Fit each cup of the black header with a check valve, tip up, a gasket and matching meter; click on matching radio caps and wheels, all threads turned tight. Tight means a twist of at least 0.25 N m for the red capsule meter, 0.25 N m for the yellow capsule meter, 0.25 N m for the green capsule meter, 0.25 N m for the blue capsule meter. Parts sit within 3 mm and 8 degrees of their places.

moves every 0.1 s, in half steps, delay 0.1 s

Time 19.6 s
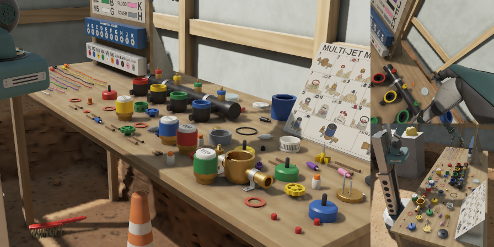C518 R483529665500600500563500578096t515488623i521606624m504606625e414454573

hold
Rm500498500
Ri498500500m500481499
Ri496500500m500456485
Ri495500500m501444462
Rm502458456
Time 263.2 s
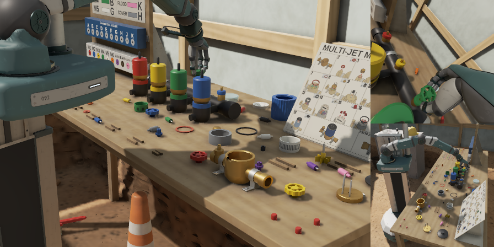C518 R513591672500600500551500586038t515519624i524573625m507572625e459506574

hold
R500506500
R500512500500502503500
R500520500
R500526497
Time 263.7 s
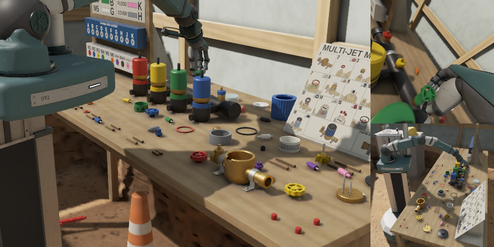C518 R513592672500600500551500586038t515519624i524573625m507572625e459507574

R500522497
R499512498
R498504501
hold
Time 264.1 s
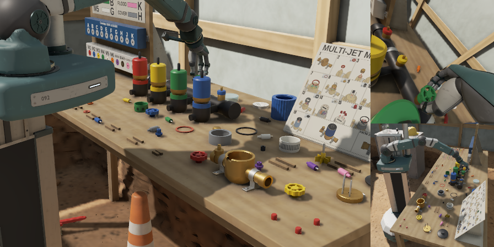C518 R513597671499600500552501585038t515519624i524573625m507572625e459510575

hold
Rt500511498i500494499m500495498
R499496498t500504500i500498500m500498500
R500486500t500499500i500501500m500501500
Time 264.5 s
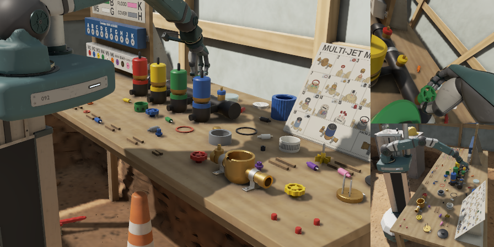C518 R513597672499600500552501585038t515519624i524573625m507573625e459510575

R500474500t500497500i499503500m500503500
R500478500t500496500i500504500m500504500
Ri500503500
Rt500499500i500502500m500503500
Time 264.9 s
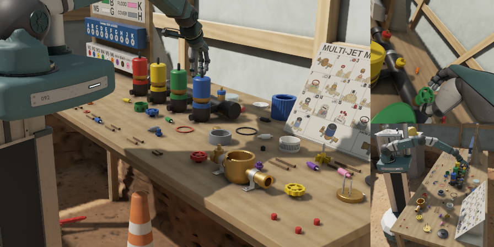C518 R513593672499600500552500585045t515516624i524576625m507576625e459508575

hold
Rt500506500i500495500m500495500
Ri500495500m500495500
Rt500506500i500495500m500495500
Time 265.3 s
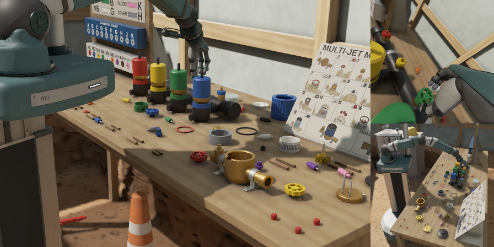C518 R513593672499600500552501585046t515516624i524576625m507577625e459508575

Rt500505500i500495500m500495500
Rt500504500i500495500m500495500
Rt500504500i500495500m500495500
Rt500505500i500495500m500495500
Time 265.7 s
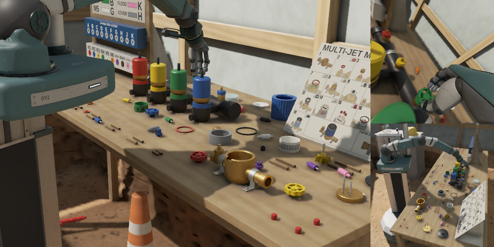C518 R513593672499600500552501585031t515523625i524569625m507569625e459508575

Rt500505500i500495500m500495500
Rt500505500i500495500m500495500
Rt500505500i500495500m500495500
Rt500505500i500495500m500495500
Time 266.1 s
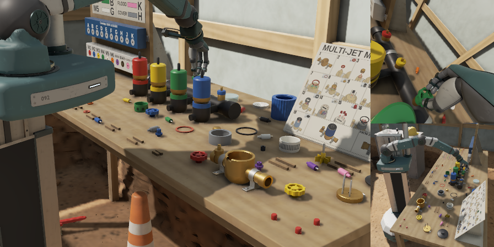C518 R513593672499600500552501585019t515529625i524563625m507563625e459508575

Rt500505500i500495500m500495500
Rt500505500i500495500m500495500
Rt500505500i500495500m500495500
Rt500505500i500494500m500495500
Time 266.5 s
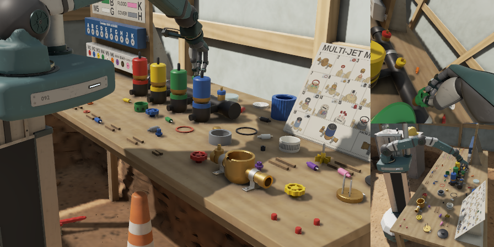C518 R513593672499600500552501585008t515534625i524557626m507557626e459508575

Rt500505500i500494500m500494500
R500500500t500505500
R500510500t500503499i500498499m500499499
R500520500t500506498i499497498m500497498
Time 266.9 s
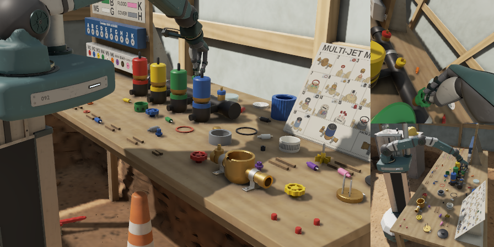C518 R513593672499600500552501585000t515540625i524551626m507551626e459508575

R499522498t501510497i499495498m499495498
R499528498t501508498m499496499
R500534500
R502538499t501507498
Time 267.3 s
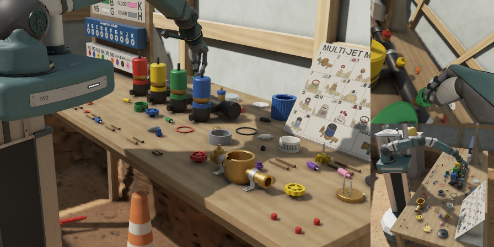C518 R513594672500600500552500585000t515541624i524549625m506549624e459509575

R502540499
R502538499
R502524499
R502508499
R502506499
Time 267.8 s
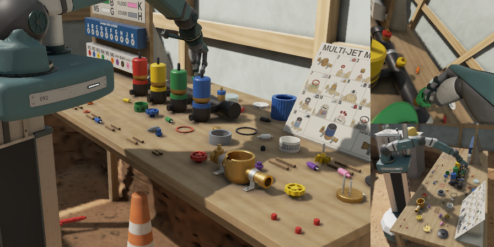C518 R513594672500600500552500585000t515541624i524549625m506549624e459510575

hold
hold
R502482499t501503499i499500500m501501500
R499456498t500490501i501513503m501514502
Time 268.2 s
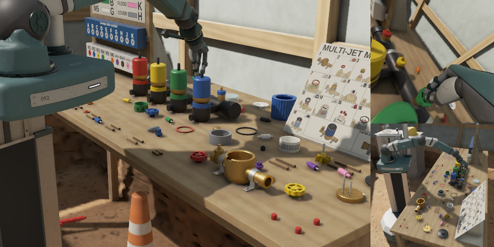C518 R513594672499600500552500585000t515541624i524549625m506549625e459509575

R494422495t500475501i502524502m501525501
R479406485500498500500t500470500i502530500m500527500
R453412465500496500500i499522498m500522499
R424434446500494500500t500489499i498513498
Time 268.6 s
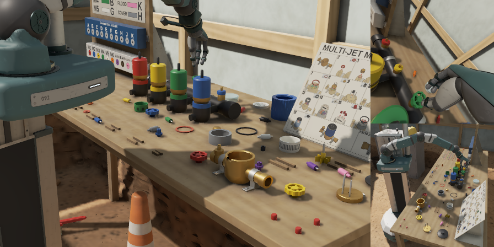C518 R511581670500600500552500586033t515522626i526570627m507571626e457498572

R404466432500492500500m500505500
R393496424498490501500
R392522423498490501500
R396540427498490501500
